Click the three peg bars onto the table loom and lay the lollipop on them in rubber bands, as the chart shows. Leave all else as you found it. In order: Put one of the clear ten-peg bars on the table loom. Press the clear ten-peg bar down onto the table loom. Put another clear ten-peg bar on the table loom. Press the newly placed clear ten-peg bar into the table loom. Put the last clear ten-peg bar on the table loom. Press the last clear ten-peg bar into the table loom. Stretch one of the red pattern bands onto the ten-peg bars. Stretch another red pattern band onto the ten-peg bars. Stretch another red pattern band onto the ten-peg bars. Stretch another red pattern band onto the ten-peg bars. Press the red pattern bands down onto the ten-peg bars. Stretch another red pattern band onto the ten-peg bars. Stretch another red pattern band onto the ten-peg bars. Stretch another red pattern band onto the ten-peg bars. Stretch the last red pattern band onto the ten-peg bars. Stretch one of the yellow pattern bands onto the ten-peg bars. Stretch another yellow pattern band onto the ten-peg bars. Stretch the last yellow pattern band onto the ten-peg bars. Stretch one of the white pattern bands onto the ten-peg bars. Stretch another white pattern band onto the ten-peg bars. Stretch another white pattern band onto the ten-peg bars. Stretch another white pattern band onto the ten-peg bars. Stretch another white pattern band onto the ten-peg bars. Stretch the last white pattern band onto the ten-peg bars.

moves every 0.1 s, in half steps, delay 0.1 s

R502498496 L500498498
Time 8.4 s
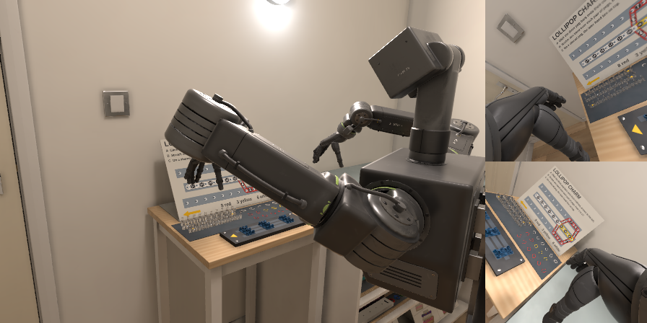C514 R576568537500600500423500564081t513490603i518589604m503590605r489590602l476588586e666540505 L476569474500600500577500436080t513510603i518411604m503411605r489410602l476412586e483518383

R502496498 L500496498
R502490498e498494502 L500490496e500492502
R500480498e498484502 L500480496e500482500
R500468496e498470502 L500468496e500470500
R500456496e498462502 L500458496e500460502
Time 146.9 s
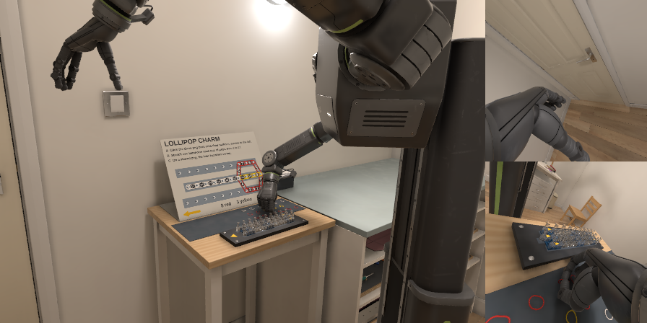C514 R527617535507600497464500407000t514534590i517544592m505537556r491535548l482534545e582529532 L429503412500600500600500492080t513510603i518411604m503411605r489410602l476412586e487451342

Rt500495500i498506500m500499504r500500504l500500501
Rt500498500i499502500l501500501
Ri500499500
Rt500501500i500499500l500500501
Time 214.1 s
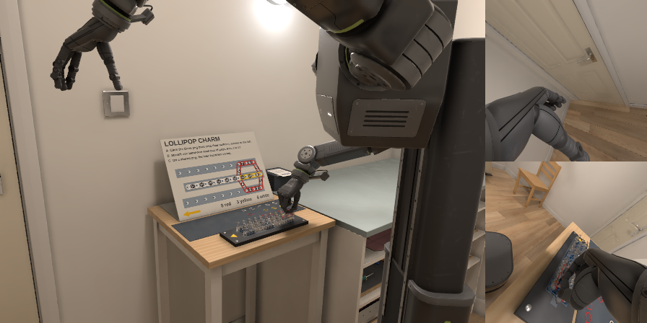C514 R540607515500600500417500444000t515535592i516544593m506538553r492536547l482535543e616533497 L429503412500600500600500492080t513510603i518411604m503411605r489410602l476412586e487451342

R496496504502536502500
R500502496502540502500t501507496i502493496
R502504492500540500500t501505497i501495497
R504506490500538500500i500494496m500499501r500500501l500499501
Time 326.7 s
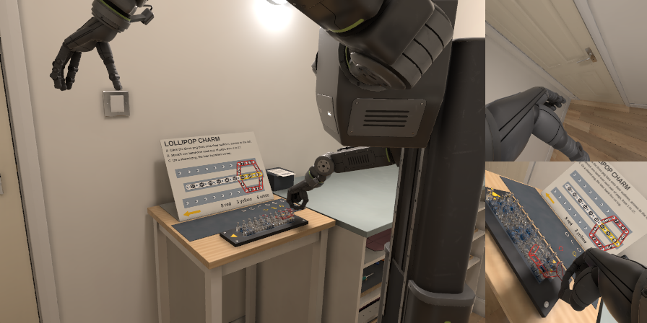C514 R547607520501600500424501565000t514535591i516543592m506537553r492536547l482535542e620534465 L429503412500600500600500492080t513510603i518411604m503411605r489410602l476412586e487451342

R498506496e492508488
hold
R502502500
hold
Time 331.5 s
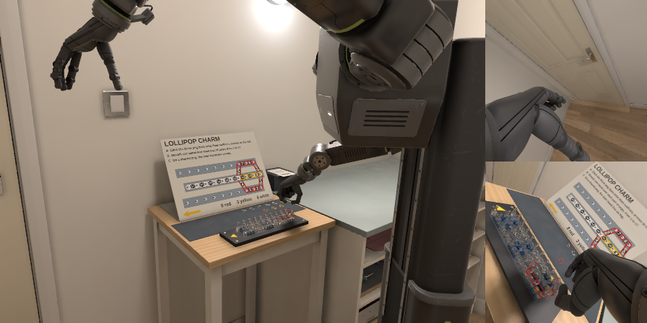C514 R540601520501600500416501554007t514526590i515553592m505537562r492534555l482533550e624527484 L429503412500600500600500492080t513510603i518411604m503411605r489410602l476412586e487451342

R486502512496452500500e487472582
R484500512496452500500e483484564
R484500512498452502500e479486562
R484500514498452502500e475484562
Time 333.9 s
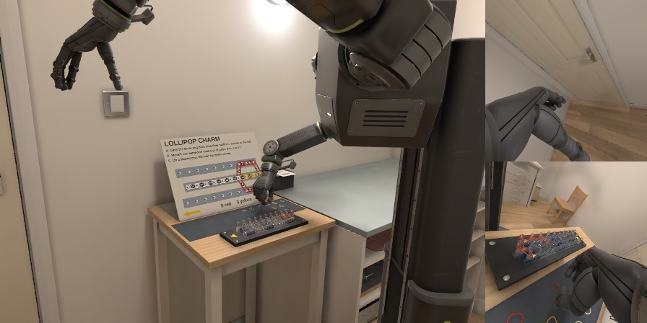C514 R523607533506600496448500415006t514526590i515553592m505537562r492534555l482533550e588527531 L429503412500600500600500492080t513510603i518411604m503411605r489410602l476412586e487451342

hold
hold
hold
hold
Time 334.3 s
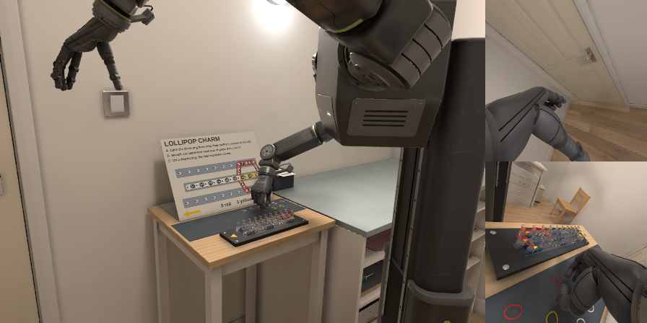C514 R521611535506600496451500413006t514526590i515553592m505537562r492534555l482533550e585529531 L429503412500600500600500492080t513510603i518411604m503411605r489410602l476412586e487451342

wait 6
R502502498500502500500t500502500i500497499
R502506496500508500500t500501500i500498499
R504512494500516500500t501503499i501496498m500500499r500500499l500500499
R504516494500522500500t500503500i500497500m500500501r500499500l500500501
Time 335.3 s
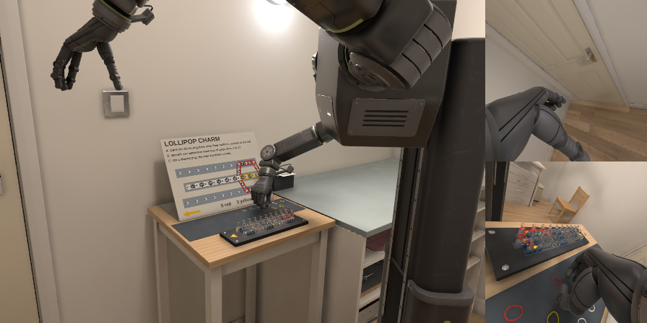C514 R521612534506600496449500414005t514527590i515551591m505537562r492534555l482533550e585530531 L429503412500600500600500492080t513510603i518411604m503411605r489410602l476412586e487451342

R506516494500526500500t500501500i500498500m500499500l500501500
R506516494502524500500i500499501m500500501r500500501l500500501
R504516494502520500500i500499500
R502518496t500503499i500497499m500500499r500501499l500500499
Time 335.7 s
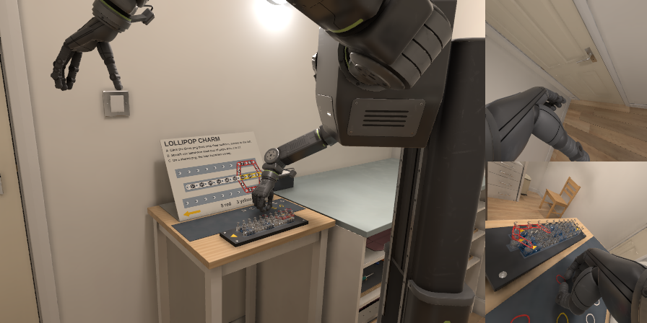C514 R522615534505600495437500422002t514529590i515549592m505536562r492534555l482533550e587532528 L429503412500600500600500492080t513510603i518411604m503411605r489410602l476412586e487451342

R502518498500508500500t501500500i500499500m501500500r499500500l501500500
R502516498t500503499i500497499m500500499r500500499l500500499
Rt500500501i500501501m500500501r500500501l500500501
hold
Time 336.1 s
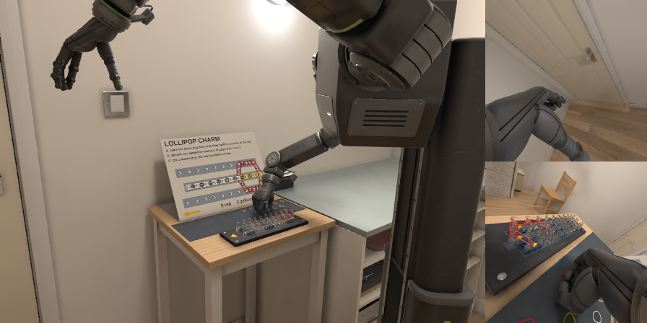C514 R522618533505600495434500425000t515530590i516547591m505536562r492534555l482533550e587533527 L429503412500600500600500492080t513510603i518411604m503411605r489410602l476412586e487451342

hold
Rt500502500i500498500
Rt500505500i500495500
hold
Rt500504500i501496500
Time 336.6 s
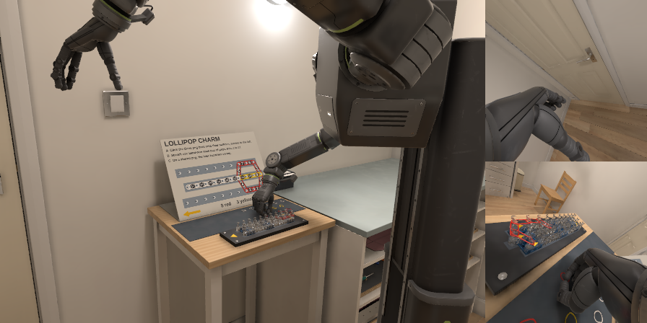C514 R522618533505600495434500425000t515533590i516545591m505536562r492534556l482533551e587534526 L429503412500600500600500492080t513510603i518411604m503411605r489410602l476412586e487451342

Rt500504500i501496499
Ri501496499
Rt500504500i500495499
Rt500505500i500499500
Rt500501499i500499499
Rt501504497i501496497m500500499r500500499l500500499
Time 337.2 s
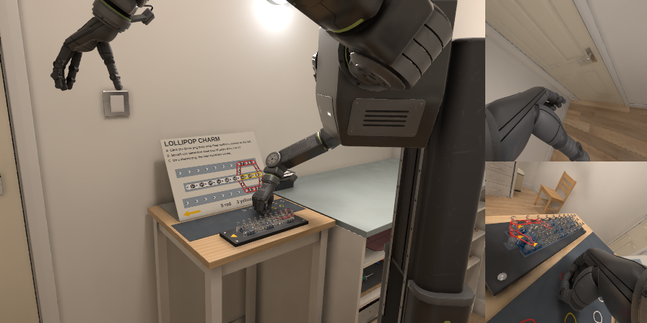C514 R522617533505600495434500425000t514535592i516544593m505536562r492534556l482533551e587534527 L429503412500600500600500492080t513510603i518411604m503411605r489410602l476412586e487451342

Rt501505496i501494496m500500497r500500497l501500498
hold
Rm500500497l501500498
Rm500500497r500500498l500500498
Rr500500498l500500498
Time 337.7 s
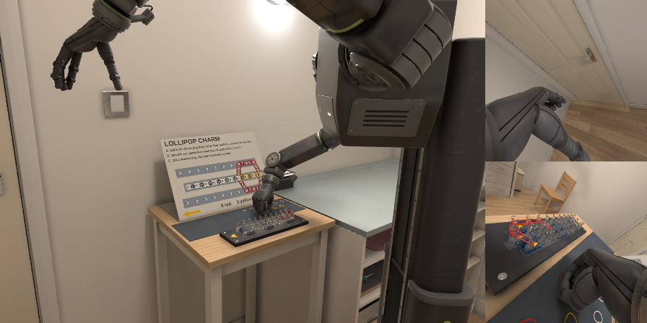C514 R522618533505600495434500425000t514535591i516544592m505536559r492534553l483533548e587534527 L429503412500600500600500492080t513510603i518411604m503411605r489410602l476412586e487451342

Rm500500497r500500498l500500498
Rr500500498l500500498
R502498498m500500498r500500498
R502494498m500501498l500501498
R500490496r500501498
R498486494
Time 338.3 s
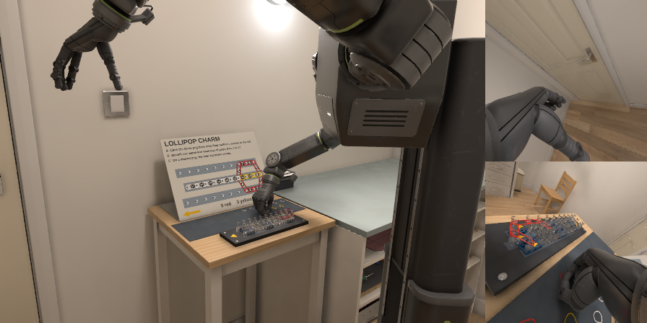C514 R522617533505600495434500425000t514535591i516543592m505537555r492534550l482534545e587534527 L429503412500600500600500492080t513510603i518411604m503411605r489410602l476412586e487451342

R496484492l500501499
R494486490r499501499
R492490488
R492494488
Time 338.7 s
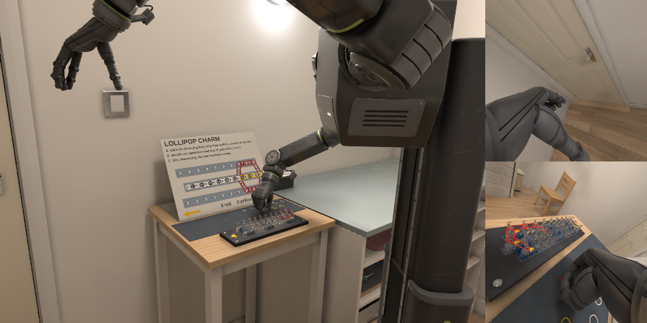C514 R521615532505600495434500425000t514535591i516543592m505537554r492535548l482535544e588533527 L429503412500600500600500492080t513510603i518411604m503411605r489410602l476412586e487451342

R494498490
R496502492
R500504496
hold
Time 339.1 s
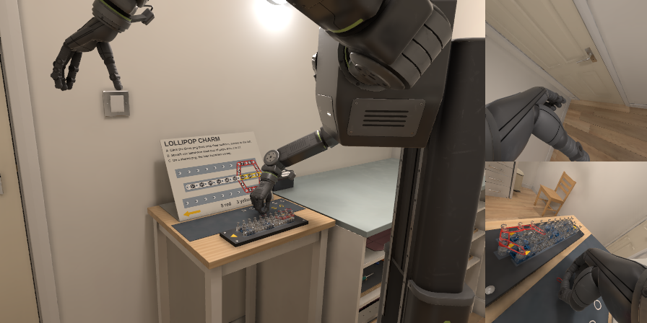C514 R520615531505600495434500425000t514535591i516543592m505537554r491535548l482535544e588533527 L429503412500600500600500492080t513510603i518411604m503411605r489410602l476412586e487451342

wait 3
Rt501503498i501496498m500500501r500500501l500500501
Rt500500499i500501499m500499503r501498503l501499503
Rt500497500i499504500m500499507r500500504l501498505
Rt500497500r500499504l500499503
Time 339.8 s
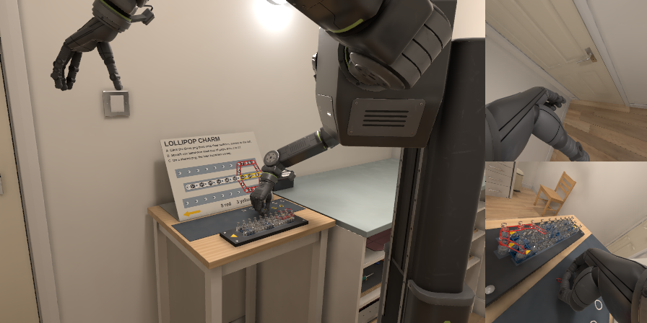C514 R520616531505600495434500425000t514535591i516544592m506537556r492534550l482534545e588533527 L429503412500600500600500492080t513510603i518411604m503411605r489410602l476412586e487451342

hold
Ri500501500m500500502r500500502l500500501
Rr500500502
Rl500500501
Rr500500502l500500501
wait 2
Rt500505500i500495500l501500501
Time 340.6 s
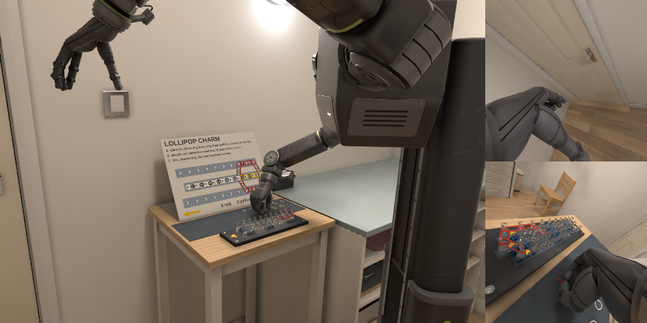C514 R520616531505600495434500425000t514532591i515548592m506536562r491534555l482533549e588533527 L429503412500600500600500492080t513510603i518411604m503411605r489410602l476412586e487451342

hold
Ri501495499
Rt500505499i501495498
Rt500505499i501494498
Rt501506499
Rt501504497i501496497
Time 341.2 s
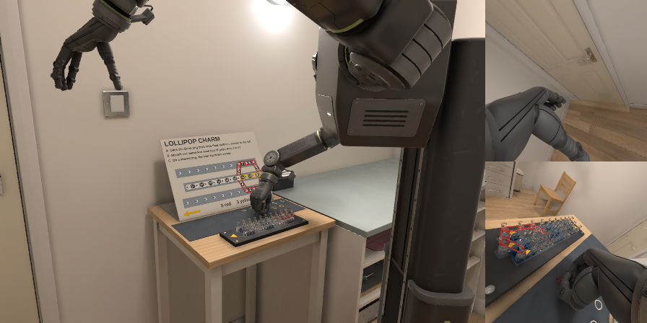C514 R520616531505600495434500425000t514536592i516544593m506536562r491534556l482533550e588533527 L429503412500600500600500492080t513510603i518411604m503411605r489410602l476412586e487451342

Rt501507495i501493495m500500498r500500498l500500498
Rt502508494i502492494m500500497
R500498498r500500497
R500494498m500500497l501500498
R500488498m500500497r500500498
R502480498r500500498l501500498
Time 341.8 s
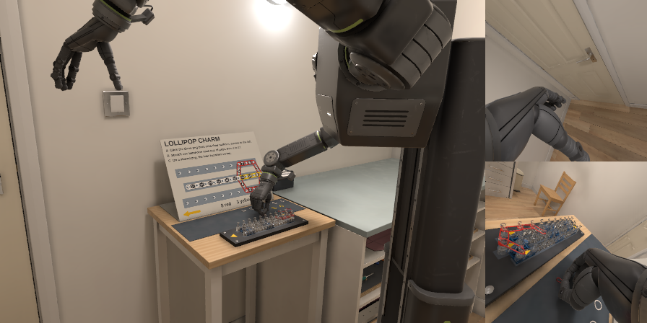C514 R520615531505600495434500425000t514536592i516544593m506536558r492534553l482533547e588533527 L429503412500600500600500492080t513510603i518411604m503411605r489410602l476412586e487451342

R502474498m500500497r500500498l500500498
R502470498r500500498
R502470498m500500497r500500498l500500498
R502476498r500500498
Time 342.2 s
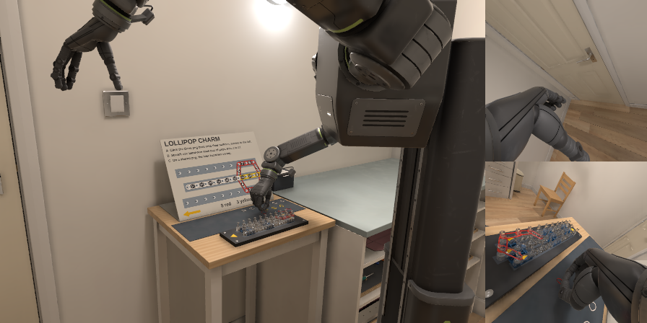C514 R519611531505600495434500425000t514536592i516544593m506536555r492534550l482533545e589531528 L429503412500600500600500492080t513510603i518411604m503411605r489410602l476412586e487451342

R502484498m500501498r500501498l500501498
Rr500501498
hold
Rr500501499l500501499
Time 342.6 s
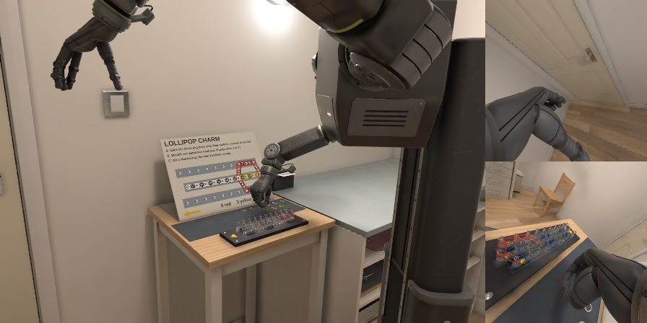C514 R520609531505600495434500425000t514536592i516544593m506537553r492535548l482534543e590529529 L429503412500600500600500492080t513510603i518411604m503411605r489410602l476412586e487451342

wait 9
R502498496
hold
hold
hold
R506488494
R510478488502504500500
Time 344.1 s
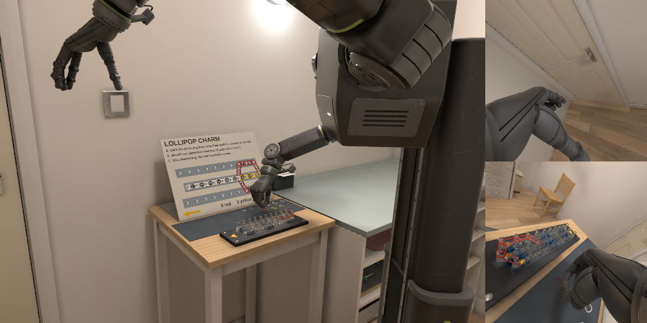C514 R520609531505600495434500425000t514536592i516544593m506537553r492536547l482535543e590529529 L429503412500600500600500492080t513510603i518411604m503411605r489410602l476412586e487451342

R518464480502508502500e536470499
R526458472502512502500
R533462461504518504500
R537472455504522504500e567488457
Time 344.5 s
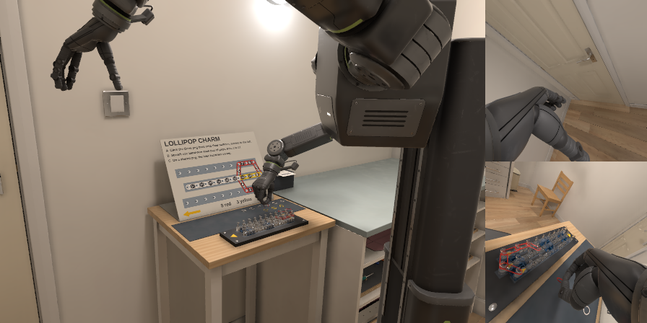C514 R522604528505600496431500427000t514536592i516544593m506537553r492536547l482535543e595525528 L429503412500600500600500492080t513510603i518411604m503411605r489410602l476412586e487451342

R537486453504524506500e569508437
R535496455504524506500e565522425
R531506464504520504500e551526427
R526514474504516504500e533526439
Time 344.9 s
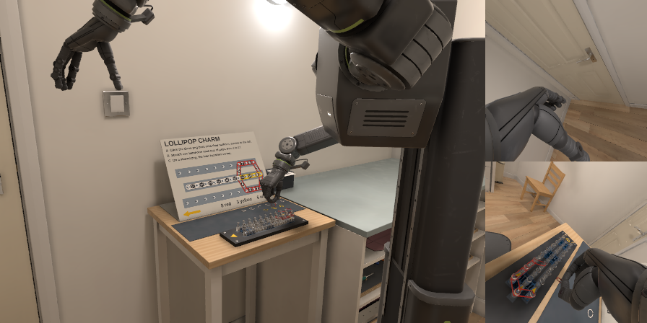C514 R527601521501600498422500437000t514536592i516544593m506537553r492536547l482535543e606525520 L429503412500600500600500492080t513510603i518411604m503411605r489410602l476412586e487451342

R518522484502510502500e515522460
R510526492
R508522500
R508514504
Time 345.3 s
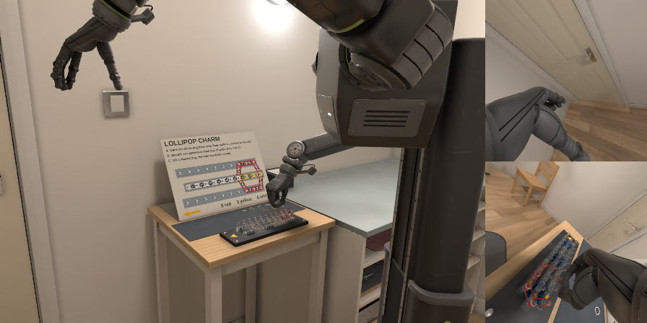C514 R531604518500600500418500443000t514536592i516544593m506537553r492536547l482535543e611528512 L429503412500600500600500492080t513510603i518411604m503411605r489410602l476412586e487451342

R510508504
R510502504
R512502500
R512502498
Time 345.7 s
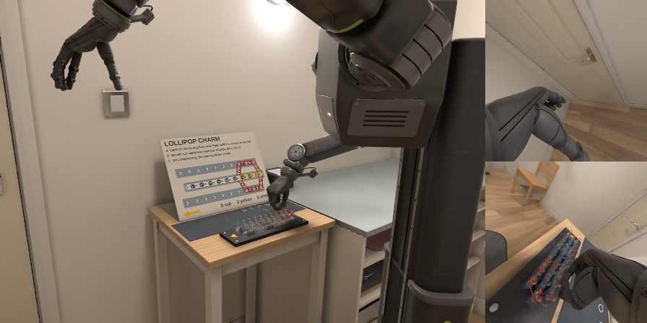C514 R532606519500600500418500443000t514536592i516544593m506537553r492536547l482535543e611529511 L429503412500600500600500492080t513510603i518411604m503411605r489410602l476412586e487451342

R512502496
R510502498
R504500506
R498500514
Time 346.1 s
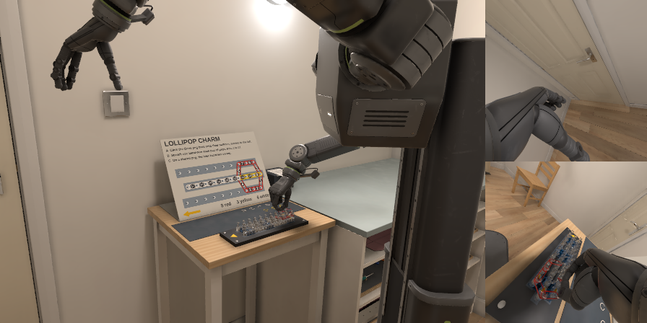C514 R533607519500600500418500443000t514536592i516544593m506537553r492536547l482535543e612529510 L429503412500600500600500492080t513510603i518411604m503411605r489410602l476412586e487451342

R496500514
R498500510
R504500504
R510498500
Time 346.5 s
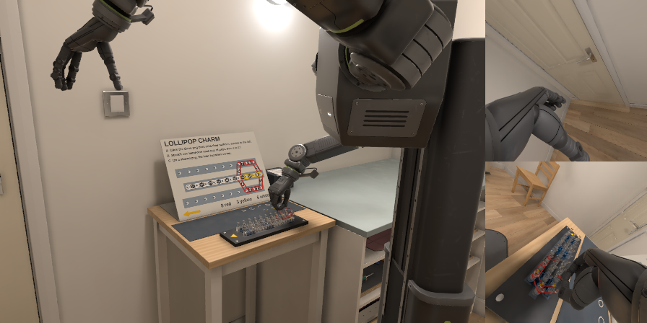C514 R533607521500600500418500443000t514536592i516544593m506537553r492536547l482535543e611529511 L429503412500600500600500492080t513510603i518411604m503411605r489410602l476412586e487451342

R518498498e510500486
R524498498e514502478
R526498500e514506474
R528498504e514506474
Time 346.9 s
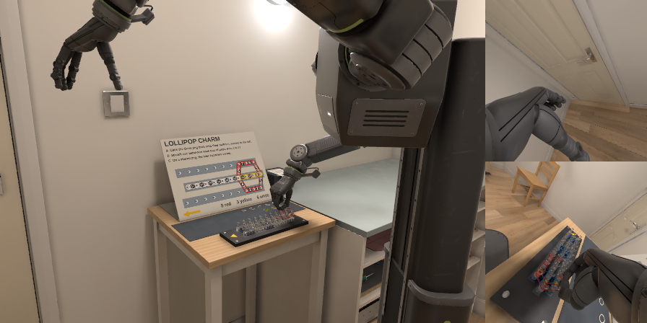C514 R535607521500600500418500443000t514536592i516544593m506537553r492536547l482535543e612529509 L429503412500600500600500492080t513510603i518411604m503411605r489410602l476412586e487451342

R526500506e512508474
R526502508e510510474
R522502506e506512476
R516502504e502512480
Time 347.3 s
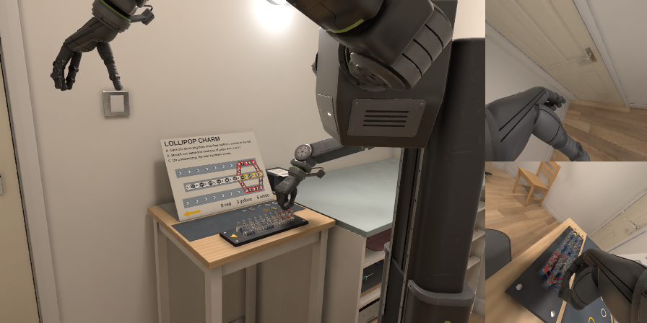C514 R539607522500600500418500443000t514536592i516544593m506537553r492536547l482535543e614530505 L429503412500600500600500492080t513510603i518411604m503411605r489410602l476412586e487451342

R508502504e498510488
R502502508
R496500512
R494498514
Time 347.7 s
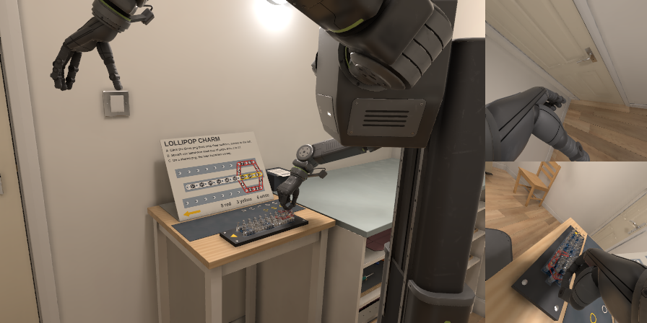C514 R541608523500600500418500443000t514536592i516544593m506537553r492536547l482535543e614532502 L429503412500600500600500492080t513510603i518411604m503411605r489410602l476412586e487451342

R492496514
R492492514500502500500
R494490512500514500500
R494492510500526500500
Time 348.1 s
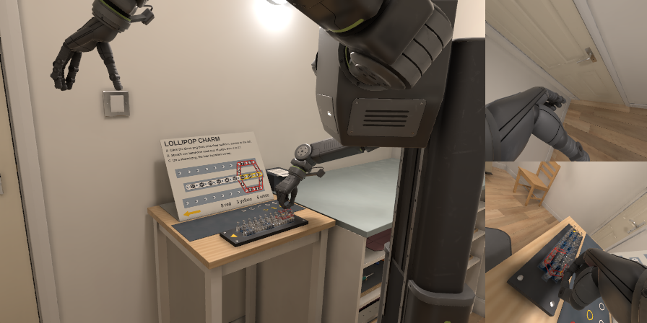C514 R540607525500600500418500443000t514536592i516544593m506537553r492536547l482535543e613533504 L429503412500600500600500492080t513510603i518411604m503411605r489410602l476412586e487451342

R498496504502536500500
R500502498502540500500
R502504492502540500500
R502504490500538502500
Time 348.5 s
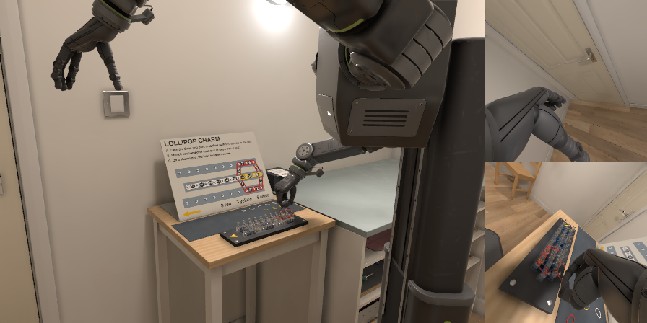C514 R539607526501600500409501458000t514536592i516544593m506537553r492536547l482535543e614533501 L429503412500600500600500492080t513510603i518411604m503411605r489410602l476412586e487451342

R502504492500526502500
R502504494
R502504498500504500500
hold
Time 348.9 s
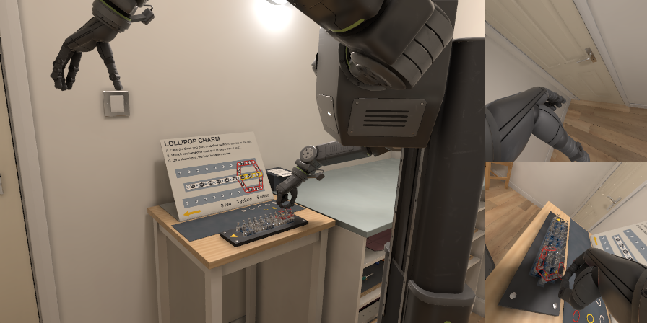C514 R539608525500600500404500474000t514536592i516544593m506537553r492536547l482535543e616534495 L429503412500600500600500492080t513510603i518411604m503411605r489410602l476412586e487451342

hold
hold
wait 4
Rt501507496i501494496
Rt501505497i501495497m500500502r500500501l500500501
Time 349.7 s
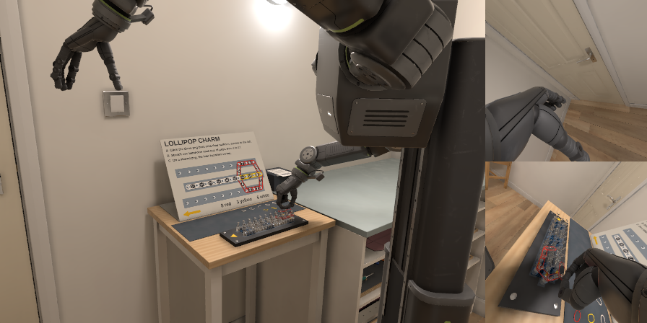C514 R539608525500600500403500474000t514536592i516544593m506537553r492536547l482535543e616535495 L429503412500600500600500492080t513510603i518411604m503411605r489410602l476412586e487451342

Rm500500503r500500502l500499502
hold
Rl501499502
Rm500500501r500499501
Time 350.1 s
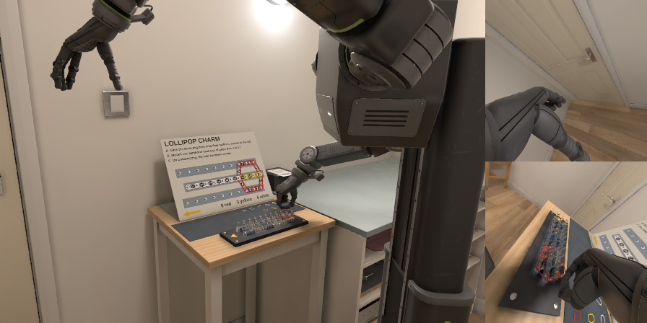C514 R539608525500600500403500474000t514536592i516544593m506537556r492535549l482534545e616535495 L429503412500600500600500492080t513510603i518411604m503411605r489410602l476412586e487451342

R500500496t501504497i501496497m500500502
R498498494t501499498i500501498m500499503r500499502l500499502
R496498492t500493499i499507499m499500505r500498503l501498503
R494498488t500491499i499508499m499500505r500498503l500499504
R494498488i499508500m500499503r500499503
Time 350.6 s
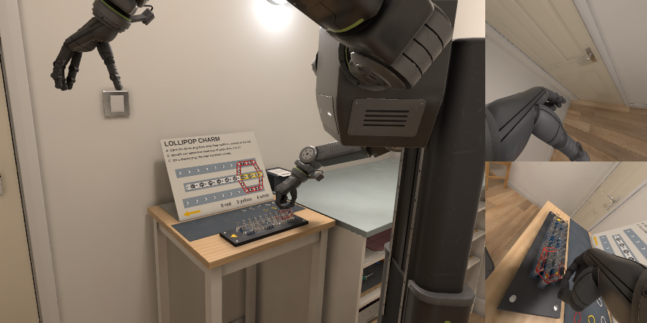C514 R538608524500600500403500474000t515532590i516547591m505537560r492533552l483532547e616535495 L429503412500600500600500492080t513510603i518411604m503411605r489410602l476412586e487451342

R496496486i499506501m500500502l500501502
R498494488i499505501
R504492488r500501501
R506494488
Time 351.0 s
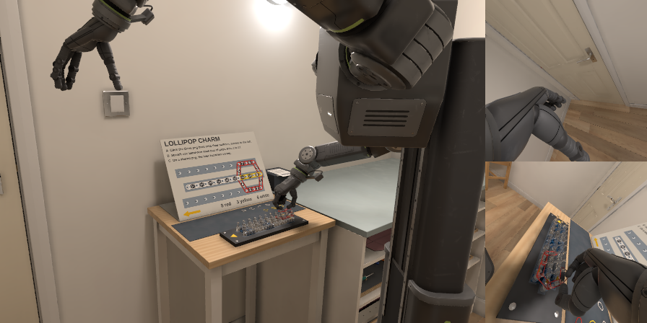C514 R537607523500600500403500474006t514527590i515553591m505537562r492533554l482533550e616535494 L429503412500600500600500492080t513510603i518411604m503411605r489410602l476412586e487451342

R508494490i500499500
R506492492i500497500
R506486494
R504478496e506498492
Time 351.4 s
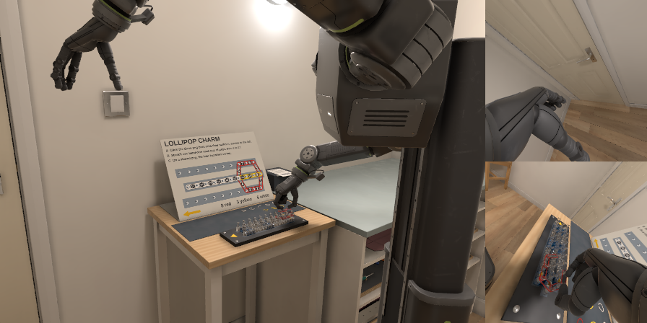C514 R538606521500600500403500474007t514526590i515554592m505537563r492534555l482533550e617534493 L429503412500600500600500492080t513510603i518411604m503411605r489410602l476412586e487451342

R502472498e504506480
R502470498e502510476
R502474498
R502482498
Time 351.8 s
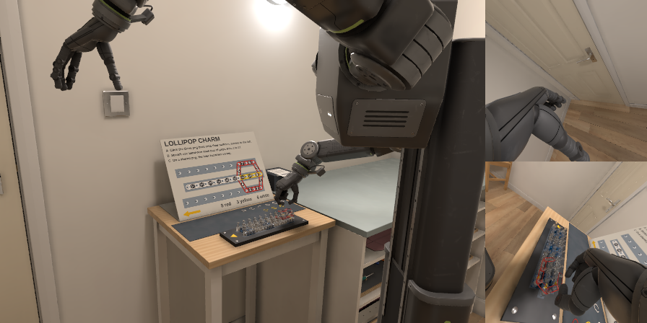C514 R538603521500600500403500474006t514526590i515553592m505537563r492534555l482533550e617534490 L429503412500600500600500492080t513510603i518411604m503411605r489410602l476412586e487451342

hold
hold
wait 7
Rt503502501i500502501m500500501
Rt520511502i498516507m499502514r500499504l500500501
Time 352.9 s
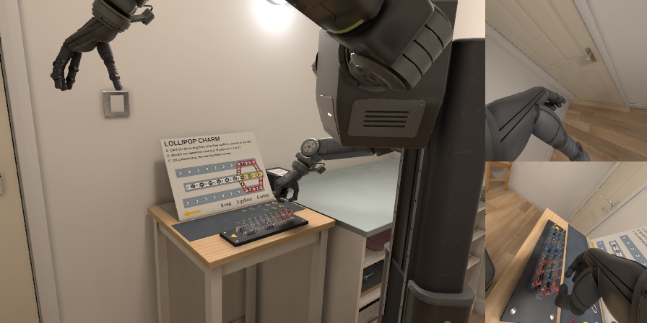C514 R538601521500600500403500474006t514526590i515553592m505537563r492534555l482533550e618534490 L429503412500600500600500492080t513510603i518411604m503411605r489410602l476412586e487451342

Rt535526496i501544505m498523537r498507529l499500513
Rt537539484i505558494m498566538r494542546l494517533
Rt521546474i505547486m499584514r492579529l486552532
Rt500540473i507524486m500572487r493582500l482569509
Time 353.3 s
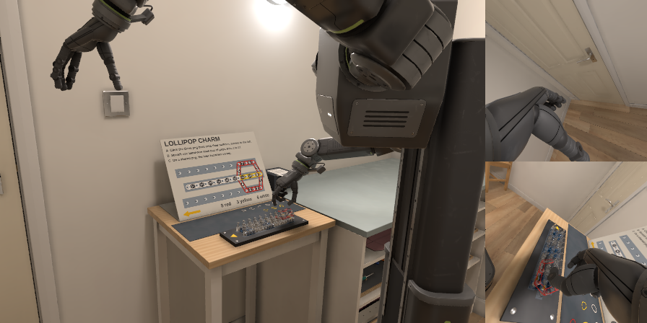C514 R538601521500600500403500474010t540540592i513580600m504544588r492533571l482532557e618534490 L429503412500600500600500492080t513510603i518411604m503411605r489410602l476412586e487451342

Rt493525481i505509492r499553481l487552493
Rt494511492i504503498m501511491l496518492
Rt497499502i502495505m500483512r502497503l500502498
Rt495491511i502488510m500433515r503455518l502485508
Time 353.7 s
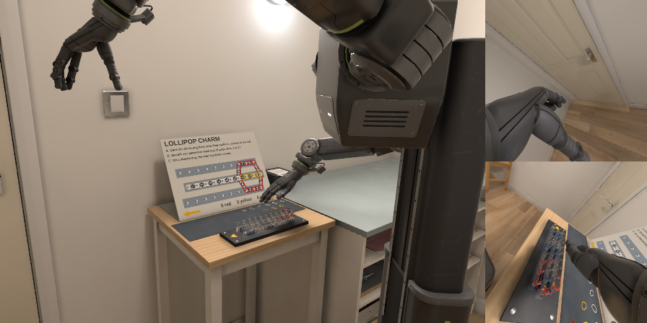C514 R538601521500600500403500474025t551584563i521617585m503627588r484618585l465598577e618534490 L429503412500600500600500492080t513510603i518411604m503411605r489410602l476412586e487451342

Rt486485515i502478515m501409484r505418499l510450505
Rt481484513m501428453r506421464l516435479
Rt483488507i501488507r504453450l512451461
Rt490495502i500494503l508481463
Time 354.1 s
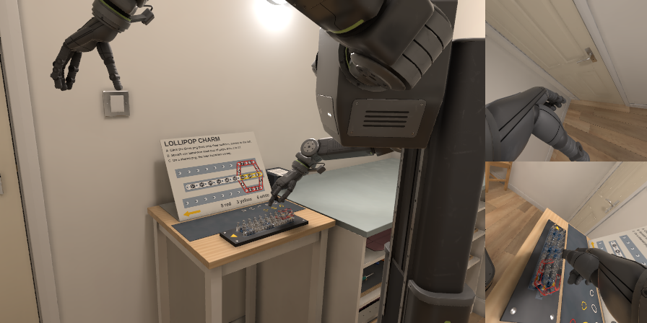C514 R538601521500600500403500474000t538572577i524599599m504538581r490543587l474550584e618534490 L429503412500600500600500492080t513510603i518411604m503411605r489410602l476412586e487451342

Rt496497500m500500493r500500488l503499484
Rt499498500m500500497r500501495l501501495
R504500502500498500500r500501497
R506500506502494498500e494506500
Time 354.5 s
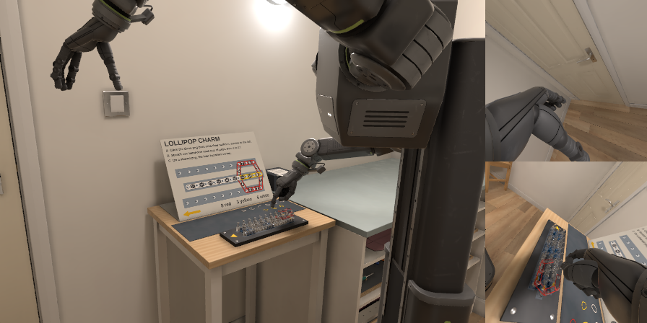C514 R538601521500600500403500474000t528568579i524593602m505533555r492531552l482531548e618534490 L429503412500600500600500492080t513510603i518411604m503411605r489410602l476412586e487451342

R510500512502488496500l500500499e490510504
R514498522504478492500e486508518
R518498530506470488500
R521500534506464486500
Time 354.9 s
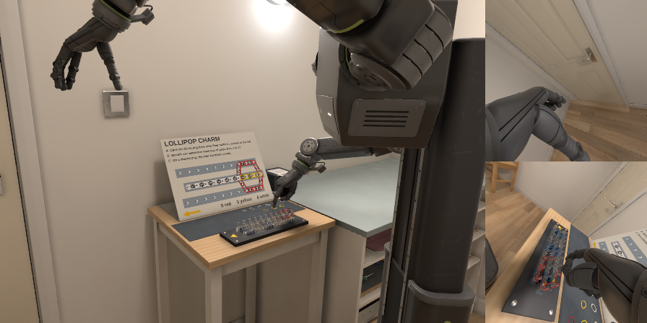C514 R539601523502600501405502468000t528565579i524593602m505533554r492532550l482531546e617535490 L429503412500600500600500492080t513510603i518411604m503411605r489410602l476412586e487451342

R521500534506464488500
R520500530506468488500
R516502524504476492500
R512506516504482494500
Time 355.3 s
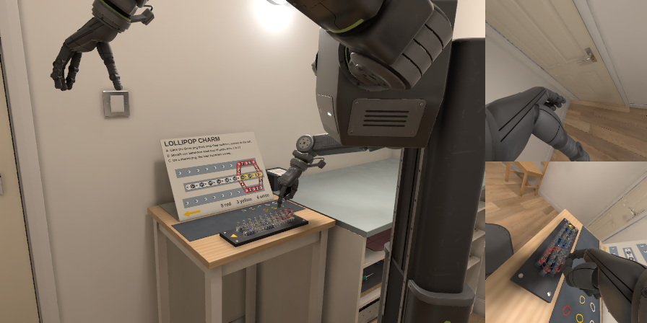C514 R543601528509599505414510450000t528565579i524593602m505533554r492532549l482531546e615533499 L429503412500600500600500492080t513510603i518411604m503411605r489410602l476412586e487451342

R506512508
R504516502
R502518500
R502518498
